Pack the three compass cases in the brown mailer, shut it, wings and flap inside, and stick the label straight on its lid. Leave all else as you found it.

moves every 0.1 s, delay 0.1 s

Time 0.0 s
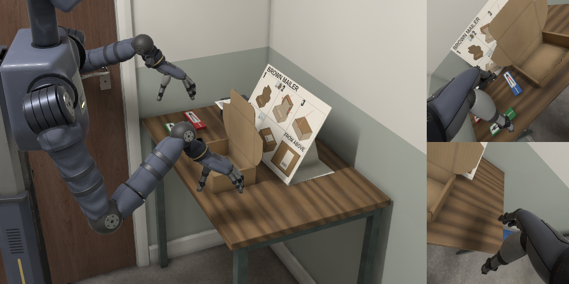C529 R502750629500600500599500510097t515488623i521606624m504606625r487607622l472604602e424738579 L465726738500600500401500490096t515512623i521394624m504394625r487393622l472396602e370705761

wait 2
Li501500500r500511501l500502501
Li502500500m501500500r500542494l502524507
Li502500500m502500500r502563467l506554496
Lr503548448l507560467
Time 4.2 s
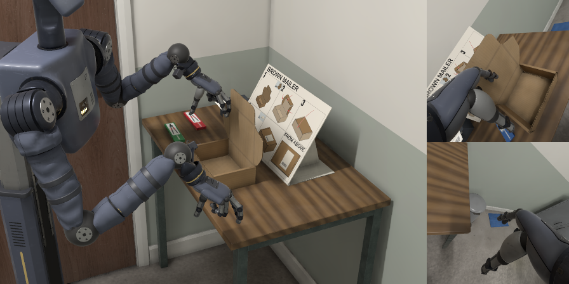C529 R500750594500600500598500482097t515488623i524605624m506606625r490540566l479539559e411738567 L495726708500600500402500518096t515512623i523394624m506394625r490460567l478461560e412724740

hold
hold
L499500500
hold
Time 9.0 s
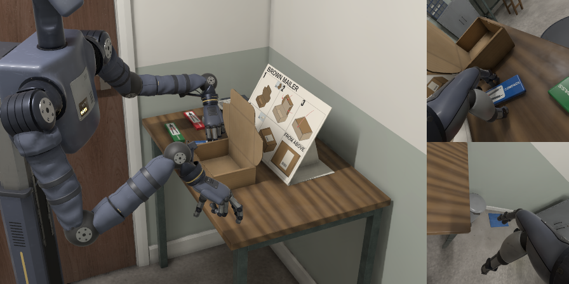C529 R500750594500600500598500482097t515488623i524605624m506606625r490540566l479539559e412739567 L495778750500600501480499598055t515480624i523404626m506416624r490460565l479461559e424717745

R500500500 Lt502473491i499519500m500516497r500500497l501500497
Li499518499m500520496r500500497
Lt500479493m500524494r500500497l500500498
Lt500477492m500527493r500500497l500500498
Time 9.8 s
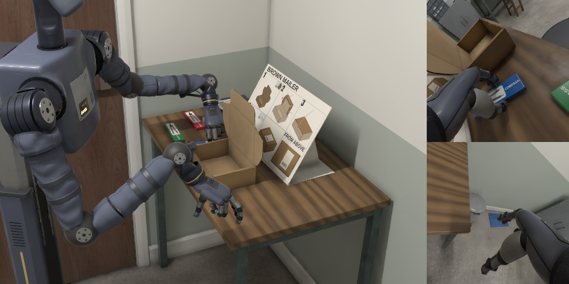C529 R500750593500600500598500482097t515488623i524605624m506606625r490540566l479539559e411739566 L496778749500600499481501598036t518470623i523419626m506420625r491460558l479460552e424717745

L498495504i500508499r499499499l500499499
L498485507
L498471511501499500500
L495462513500497500500t499471488m500525492r500499499l500499499
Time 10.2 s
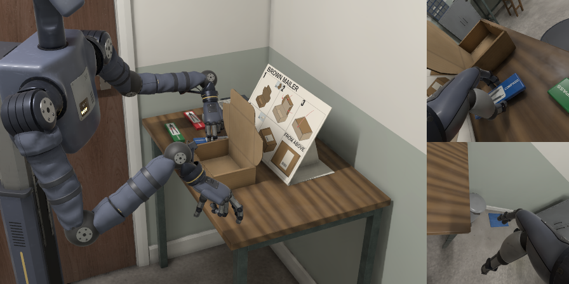C529 R500750594500600500598500482097t515488623i524605624m506606625r490540566l479539559e411739566 L495774752500600500480500598036t517471623i523419626m505420626r490459557l478459552e423716746

L491464505500492500500
L489471494500486500500
L487478488500483500500
L487481486500482500500e471512491
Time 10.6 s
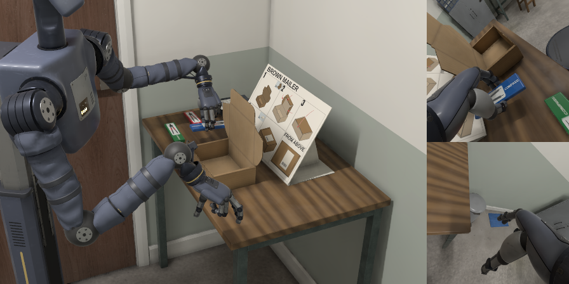C529 R500750594500600500598500482097t515488623i524605624m506606625r490540566l479539559e411739566 L490759752500600500462500593036t517471623i523419626m505420626r490458556l478458551e411715750

R500500500 L488484485500481501500
L490485485500481500500t498472488i500507499r500499500
L493488483499482500500
L496491481499482500500
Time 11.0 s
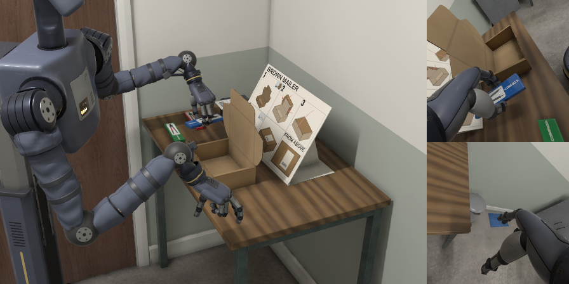C529 R500750594500600500598500482097t515488623i524605624m506606625r490540566l479539559e411738566 L486753746500600501440500580036t517471623i523419626m505420626r490458556l478458551e402719746

L500495480500482500500
L504498478500482500500
L508500477500482500500
L509501477500482500500
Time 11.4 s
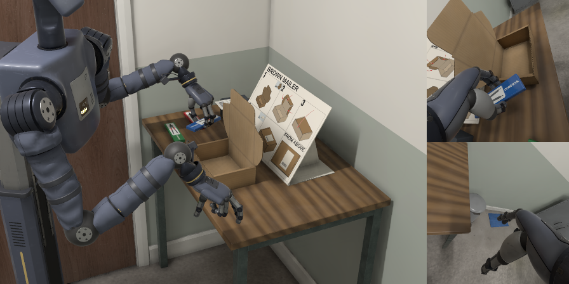C529 R500750594500600500598500482097t515488623i524605624m506606625r490540566l479539559e411738567 L487751735500600500418500558036t516471623i524420625m506420626r490457556l478458551e396726738

L509502476500482500500
L509502476500482500500
L509502476500482500500
L509502476500482500500e505515474
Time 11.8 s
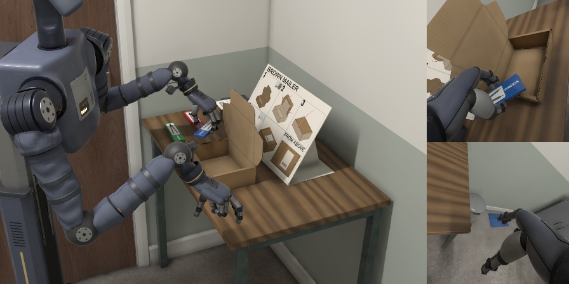C529 R500750594500600500598500482097t515488623i524605624m506606625r490540566l479539559e411738567 L491752726500600500407500536036t516471623i524420625m506420626r490457556l478458551e395730732

L509502476500482500500e507516472
L509502476500482500500
L509502476500482500500
L509502476500482500500
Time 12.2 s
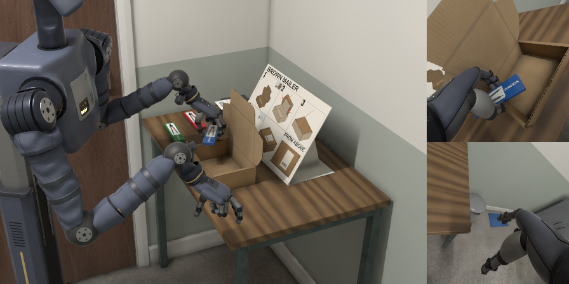C529 R500750594500600500598500482097t515488623i524605624m506606625r490540566l479539559e411739566 L495753715499600500400499509036t516471623i524420625m506420626r490457556l478458551e398736720

L509502476500482500500
L510502476501482500500e512508475
L509502476501482500500e512504484
L508501478500483500500e512503490
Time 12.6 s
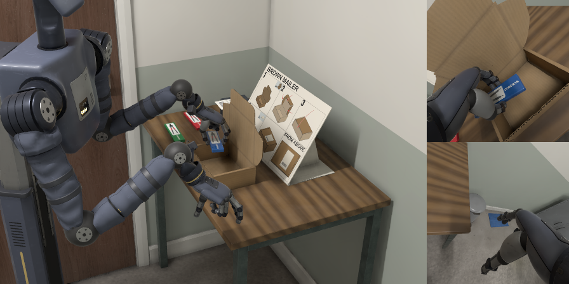C529 R500750594500600500598500482097t515488623i524605624m506606625r490540566l479539559e411739566 L499754705499600500402499481036t516471623i524420625m506420626r490457556l478458551e403741708

L507501482500486500500e512501496
L506501487500490500500e510500501
L503500493500495500500t499472489i500505500m500526491e506499502
Le502500501
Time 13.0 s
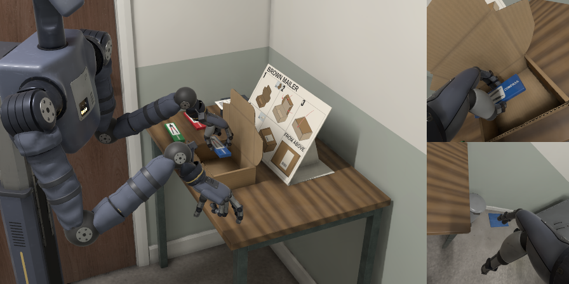C529 R500750594500600500598500482097t515488623i524605624m506606625r490540566l479539559e411739566 L501754697500600500407500462036t516471623i524420625m506420626r490457556l478458551e408741705

hold
hold
L506507494500499500500e504499504
L511516490500497500500e507498507
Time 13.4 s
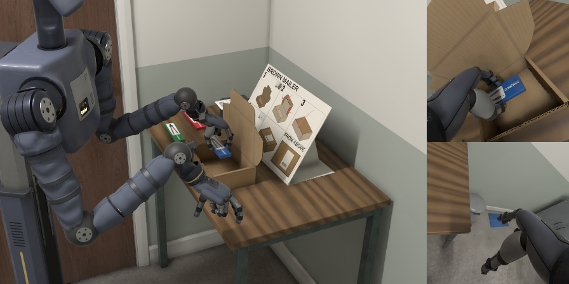C529 R500750594500600500598500482097t515488623i524605624m506606625r490540566l479539559e411739566 L502755697500600500408500462036t515471623i524419626m506420626r490457556l478458551e409741705

L508526493e499499503
L503533497e490500499
L500534499e488501498
L499530500e490501498
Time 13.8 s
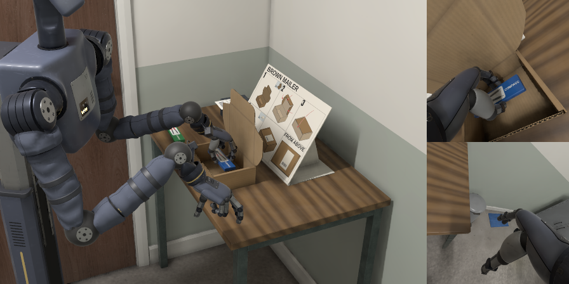C529 R500750594500600500598500482097t515488623i524605624m506606625r490540566l479539559e411738566 L505767694499600500408499460036t515471623i524419626m506420626r490457556l478458551e408741707

L499524500e492501499
L500517500e495500499
L500509499t499473490m500525491e498500499
L499504499t499479493i499503500m500519494
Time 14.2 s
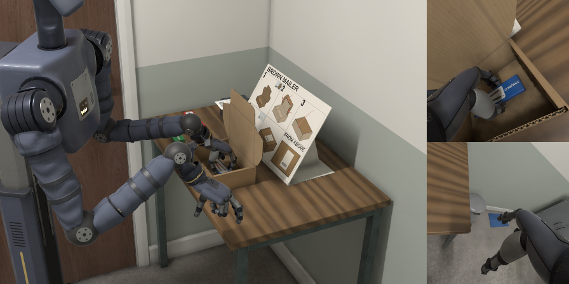C529 R500750594500600500598500482097t515488623i524605624m506606625r490540566l479539559e411739566 L505777694499600500408499460036t515471623i524419626m506420626r490457556l478458551e405741706

L499502500t500493498i500501500m500507499
Lt501500500i500499500m500499500
Lt500501500i500497500m500498500
Lt500502500i500496500m500497500
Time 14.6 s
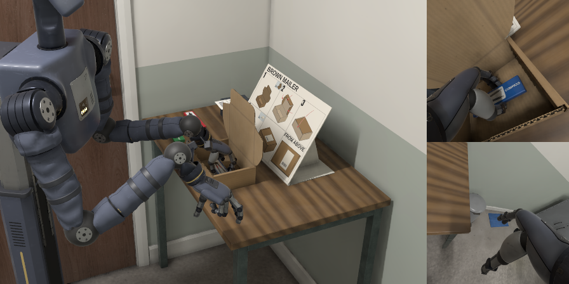C529 R500750594500600500598500482097t515488623i524605624m506606625r490540566l479539559e411739566 L504777694500600500408499460041t516474624i524418626m506418626r490457556l478458551e405741706

Lt500503500i500495500m500496500
L500500500t500514500i500497500m500495500r500500503l500502504
Lt500512501i500501500m500499500r500501504l500501503
L500498500t500510501m500501500r500502507l501502505
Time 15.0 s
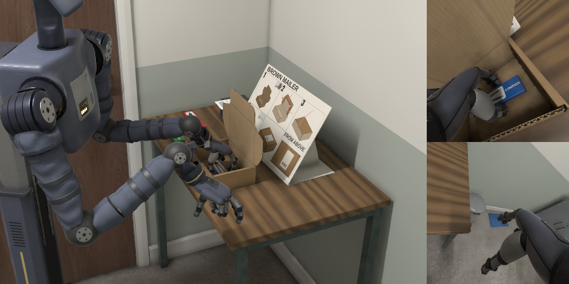C529 R500750594500600500598500482097t515488623i524605624m506606625r490540566l479539559e411739566 L504777694500600500408499460053t515482624i524414626m506414626r490458558l478459553e405741706

L500486500t500504500i500503500m500504500l500500503
L500471500r500499503l500500503
L500460500r500500502l500500502
L498455504t500502500i500499500m500499500
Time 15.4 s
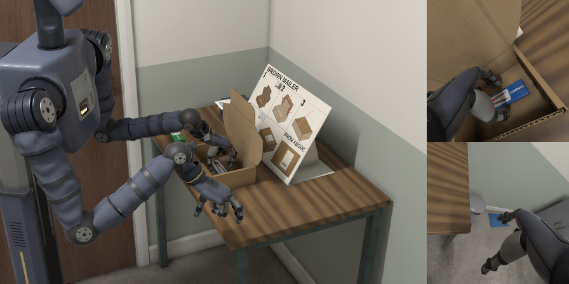C529 R500750594500600500598500482097t515488623i524605624m506606625r490540566l479539559e411739566 L504766694500600500408500460056t515488624i524417626m506417626r490459564l478460557e408741706

L490462518
L482474532501501500500r500501501l501500501
L475485542500502500500t500501500
L472491546500502500500
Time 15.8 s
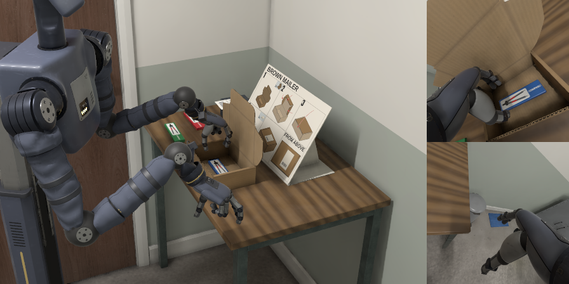C529 R500750594500600500598500482097t515488623i524605624m506606625r490540566l479539559e411739566 L497754707500600500408500461059t515490624i524416626m506416626r490460566l479460559e403739715

L472493547500502500500l500501501
L473495547
L473498547500501501500
L472500547500502500500
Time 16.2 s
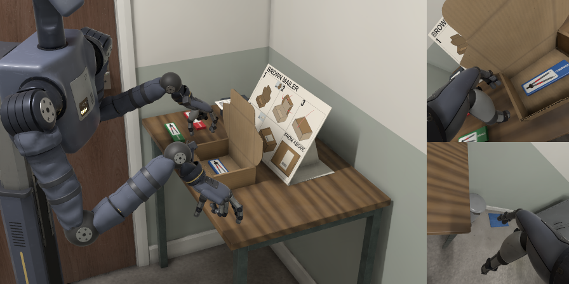C529 R500750594500600500598500482097t515488623i524605624m506606625r490540566l479539559e411739566 L487752725500600500407500463059t515490624i524416626m506416626r490460566l479461560e392734723

L472504547500502500500
L472507547
L472509546501501500500
L473511546501502500500
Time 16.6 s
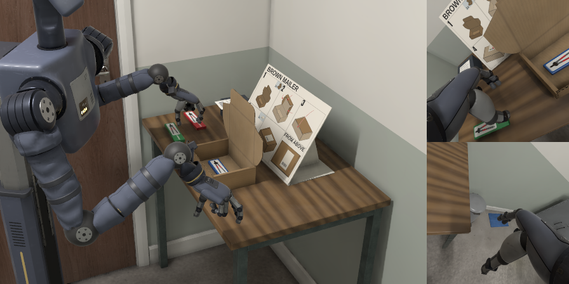C529 R500750594500600500598500482097t515488623i524605624m506606625r490540566l479539559e411739566 L475754746500600500406500465059t515490624i524416626m506416626r490460566l479461560e377726729

L473512546500502500500
L474511543500501500500
L478509536501501500500
L484507526
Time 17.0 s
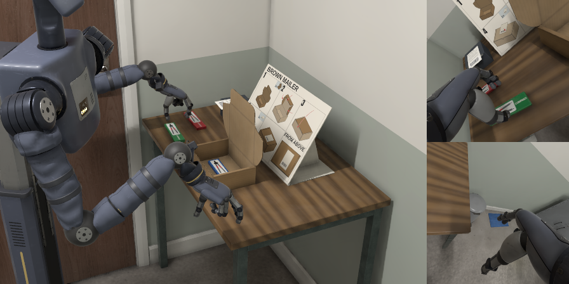C529 R500750594500600500598500482097t515488623i524605624m506606625r490540566l479539559e411739566 L464758766500600500405500468059t515490624i524416626m506416626r490460566l479461560e367718732

L492504514
L498501504500500500500
hold
hold
hold
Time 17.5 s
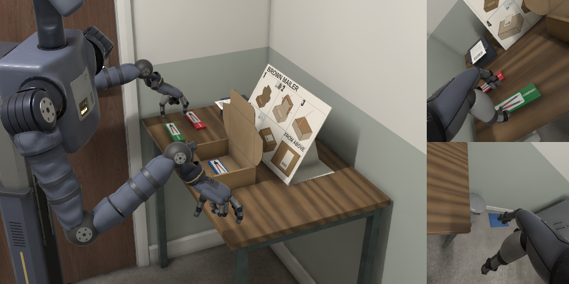C529 R500750594500600500598500482097t515488623i524605624m506606625r490540566l479539559e411739566 L461760771500600500405500469059t515490624i524416626m506416626r490460566l479461560e365716733

hold
hold
L501500499
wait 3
L500513500
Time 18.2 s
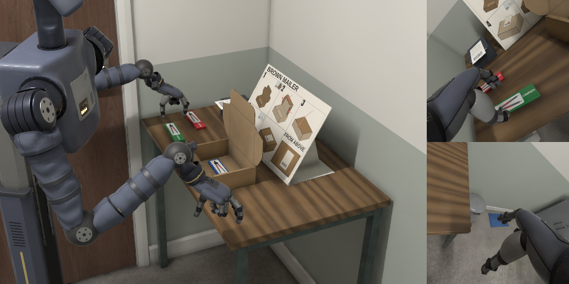C529 R500750594500600500598500482097t515488623i524605624m506606625r490540566l479539559e411739566 L461760771500600500405500469059t515490624i524416626m506416626r490460566l479461560e365716733

L500527500500499500500
L500532500
L500531500t500496500i500503500m500504500
L500526500t500488500i500511500m500512500
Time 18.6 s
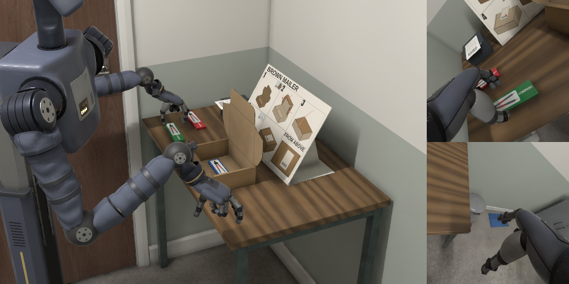C529 R500750594500600500598500482097t515488623i524605624m506606625r490540566l479539559e411739566 L461769771500600500405500468059t515490624i524416626m506416626r490460566l479461560e366719731

L499520500t500488500m500512500
L499511500t500497499i500501499m500502499
Lt501488498i499505499m500505498r500499498l500500498
Lt502475493i499512497m500512496r500500497l501500497
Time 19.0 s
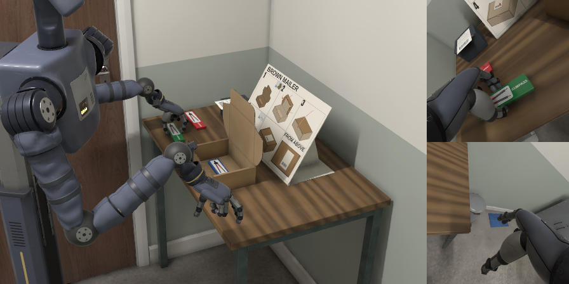C529 R500750594500600500598500482097t515488623i524605624m506606625r490540566l479539559e411739566 L461778771500600500405500468041t515481624i524425626m506426625r490460566l479461560e367721729

Lt503467489i499517496m499517494r500500497
Lt503469490r500500497l501499497
Lt502468489i498518496m499518494r500500497
Lt502469490i498517496r500500497l500500498
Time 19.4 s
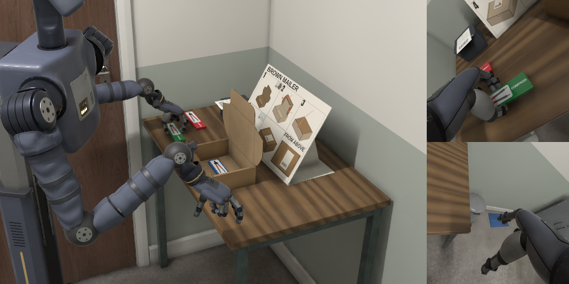C529 R500750594500600500598500482097t515488623i524605624m506606625r490540566l479539559e411739566 L461778771500600500405500468036t516478624i524426625m506427625r490460562l479461556e367721729

Lt502472491i499515496m500516495r500500497l500500498
Lt502475493i499513497m500513496l500500498
Lt501478494i499511498m500511497r500499498l500499498
L500499501t501480495i499509498
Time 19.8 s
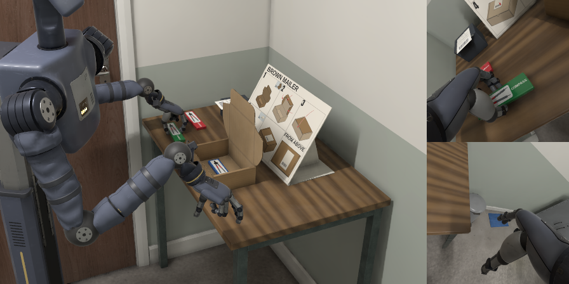C529 R500750594500600500598500482097t515488623i524605624m506606625r490540566l479539559e411739566 L461778771500600500405500468036t516478624i523427625m506427625r491460558l479460553e367721729

Lt501482496m500510498r499499498l500499499
L500500500t500484497i499508499m500509498r499499499l500499499
hold
L500495499t501482496r500498499l500499499
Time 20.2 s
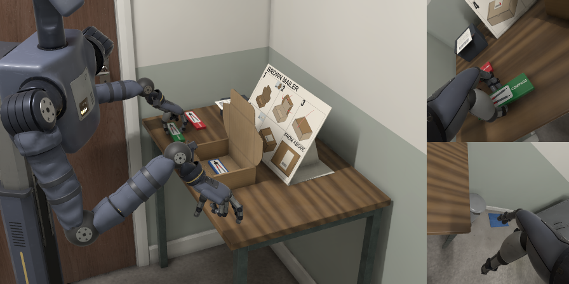C529 R500750594500600500598500482097t515488623i524605624m506606625r490540566l479539559e411739566 L461778771500600500405500468037t515479624i523427625m507427625r490459557l478459552e367721729

L500487500
L501476499
L503465495
L508463486
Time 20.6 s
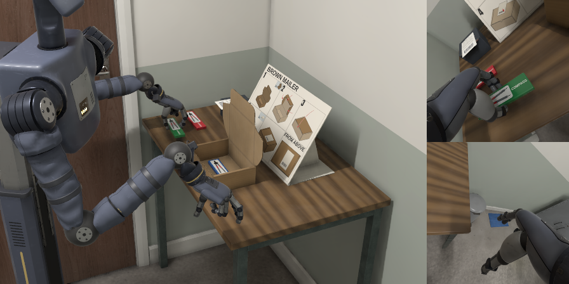C529 R500750594500600500598500482097t515488623i524605624m506606625r490540566l479539559e411739566 L461771771500600500405500468037t515479624i523427625m507427625r490457556l478458551e366719730

L516471472500499500500
L522478462
L524481459
L524483458500499501500
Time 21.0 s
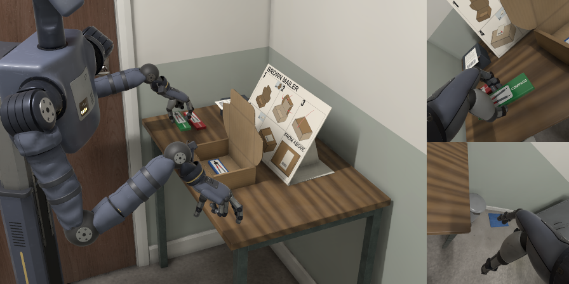C529 R500750594500600500598500482097t515488623i524605624m506606625r490540566l479539559e411739566 L470757755500600500406500467037t515479624i523427625m507427625r490457556l478458551e370722730

L524484457
L524485457499499500500
L525489456
L525493455500499500500
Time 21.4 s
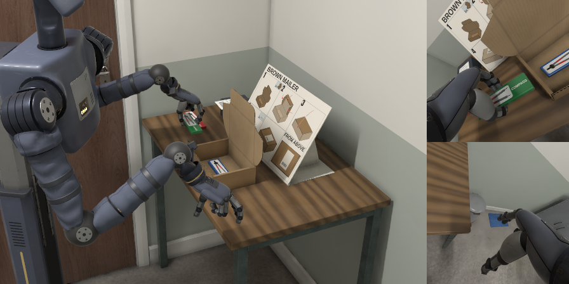C529 R500750594500600500598500482097t515488623i524605624m506606625r490540566l479539559e411739566 L479752739500600500406500465037t515479624i523427625m507427625r490457556l478458551e378726729

L525498455500499500500
L525501455
L525504455499499500500
L525506456
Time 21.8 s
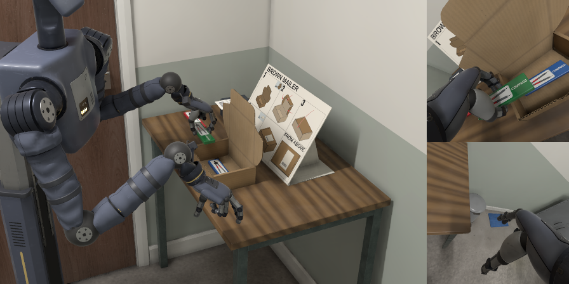C529 R500750594500600500598500482097t515488623i524605624m506606625r490540566l479539559e411739566 L490751718500600500407500464037t515479624i523427625m507427625r490457556l478458551e392733724

L524506457500499500500
L521504462
L517503469
L510502481
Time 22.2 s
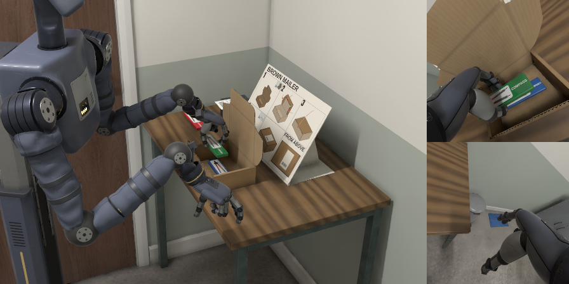C529 R500750594500600500598500482097t515488623i524605624m506606625r490540566l479539559e411739566 L500754699499600500407499462037t515479624i523427625m507427625r490457556l478458551e408739713

L504501492
hold
hold
hold
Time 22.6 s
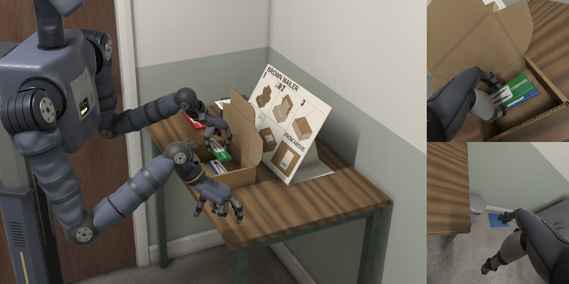C529 R500750594500600500598500482097t515488623i524605624m506606625r490540566l479539559e411739566 L501754697499600500407499463037t515479624i523427625m507427625r490457556l478458551e409740711

L506511502500497499500
L512523504500494500500
L509532503
L503536501
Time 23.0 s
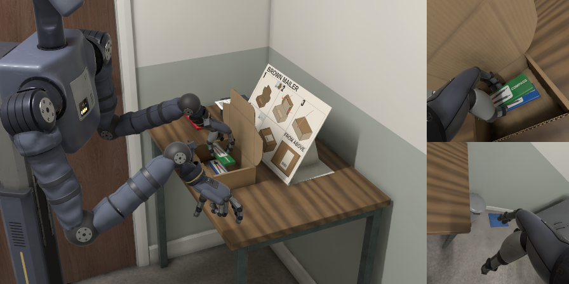C529 R500750594500600500598500482097t515488623i524605624m506606625r490540566l479539559e411739566 L505761698499600500409499458037t515479624i523427625m507427625r490457556l478458551e410740709

L499531500
L498522500
L499512500500500499500
L500505500t501487497i500506499m499507498
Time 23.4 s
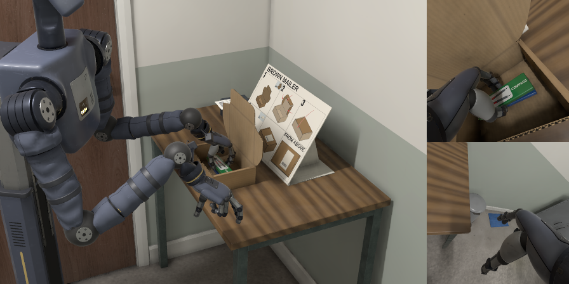C529 R500750594500600500598500482097t515488623i524605624m506606625r490540566l479539559e411739566 L504773698499600500409499458037t515479624i523427625m507427625r490457556l478458551e406741708

Lt500495499i500502499m500503499
L500501500t500501500i500499500m500499500
Lt500502500i500498500m500498500
Lt500503500i500497500m500497500
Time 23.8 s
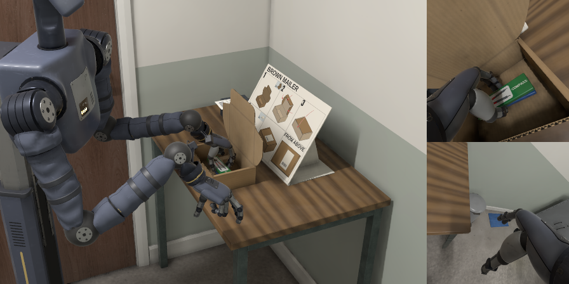C529 R500750594500600500598500482097t515488623i524605624m506606625r490540566l479539559e411739566 L505774698500600500409500458042t515481624i523425625m506425625r490457556l478458551e405741708

Lt500504500i500496500m500496500
Lt500506500i500494500m500494500r500502503l500502504
Lr500503504l500501503
Lr500500505l501502505
L500497500t500502500i500498500m500498500r500501503l501500503
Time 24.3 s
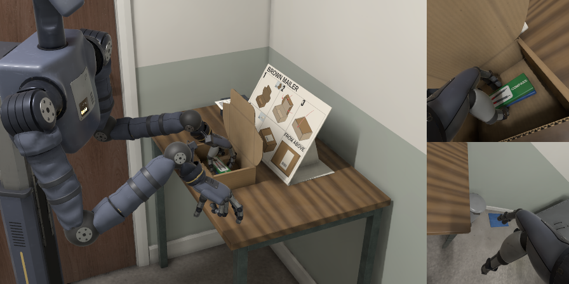C529 R500750594500600500598500482097t515488623i524605624m506606625r490540566l479539559e411739566 L505774698500600500409500458052t515487624i523419625m506419625r490459559l478459553e405741708

L500486500i500499500m500499500r500500502l500500503
L500472501r500500502l500500502
L498461503r500500502
L496458509t500502500i500498500m500498500r500500502l500500501
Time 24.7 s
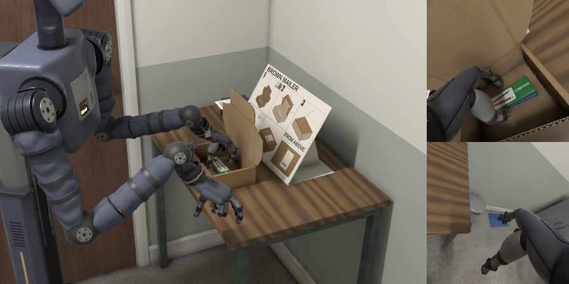C529 R500750594500600500598500482097t515488623i524605624m506606625r490540566l479539559e411739566 L505768698500600500409500458056t515488624i524418625m506418625r490459562l478460557e407741708

L488470525r500500502l500500501
L481485540t500502500r500500502
L477494548e473488530
L476497550500501500500l501501501
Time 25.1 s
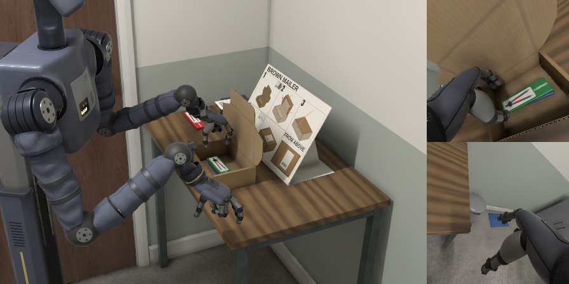C529 R500750594500600500598500482097t515488623i524605624m506606625r490540566l479539559e411738566 L499755711500600500409500458059t515490624i524416625m506416625r490459565l478460559e402737719

L477497549
L478497548
L480498549501501500500
L482500551
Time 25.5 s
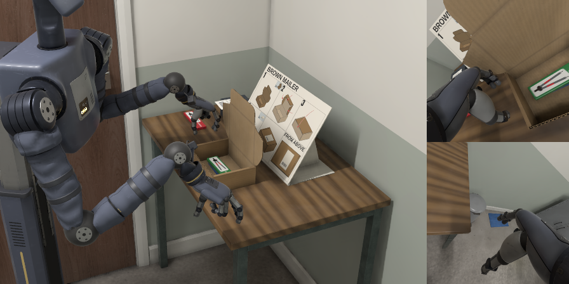C529 R500750594500600500598500482097t515488623i524605624m506606625r490540566l479539559e411738566 L489753733500600500409500459060t515491624i524416625m506416625r490459566l479461560e389730728

L485502552
L489504553500501500500
L493506553
L495507553
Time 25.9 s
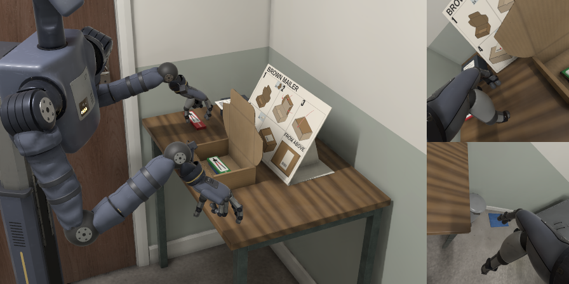C529 R500750594500600500598500482097t515488623i524605624m506606625r490540566l479539559e411738566 L483754757500600500408500460060t515491624i524416625m506416625r490459566l479461560e384724736

L496507553
L497507553500500500500
L497507552500501500500
L497506550
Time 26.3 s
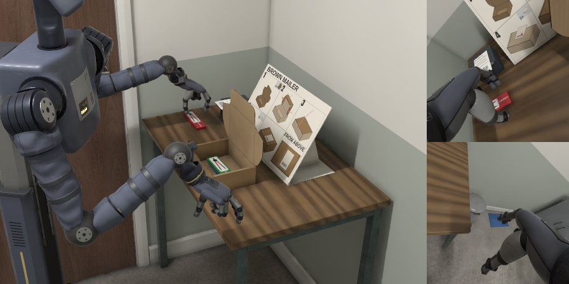C529 R500750594500600500598500482097t515488623i524605624m506606625r490540566l479539559e411738566 L482757777500600499408499461060t515491624i524416625m506416625r490459566l479461560e386720741

L498505541
L498504530501500500500
L499502516
hold
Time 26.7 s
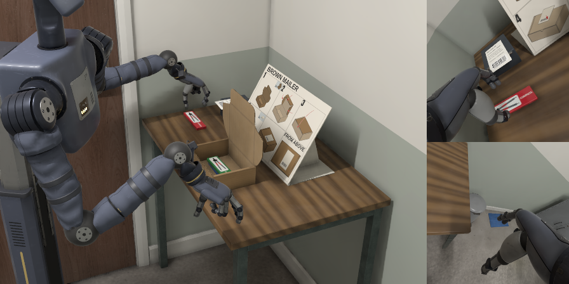C529 R500750594500600500598500482097t515488623i524605624m506606625r490540566l479539559e411738566 L481760797500600499408499462060t515491624i524416625m506416625r490459566l479461560e391715748

hold
hold
hold
hold
